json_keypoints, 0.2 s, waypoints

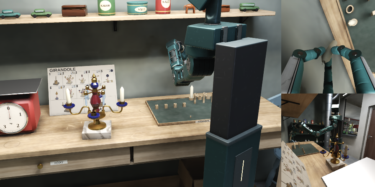R 603 -442 243, 27 -44 -86, -2 89 -46, 16, tips 0 -16 151, 14 8 152, -14 8 151. Base. Camera -774 999 761, 74 -58 -34, -62 -78 -1
{"arm": {"points": [570.2, -388.4, 346.0, 603.0, -457.6, 251.8, 602.1, -425.5, 234.9], "thumb": [0.0, -16.2, 151.4], "index": [14.4, 8.3, 151.8], "middle": [-14.2, 8.2, 151.4]}, "base": [0.0, 0.0, 0.000]}

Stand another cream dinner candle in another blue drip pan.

{"arm": {"points": [599.1, -333.1, 366.9, 638.2, -394.8, 271.1, 636.1, -376.0, 260.6], "thumb": [0.0, -5.4, 146.4], "index": [-1.4, -1.0, 142.8], "middle": [0.6, -0.1, 142.7]}}
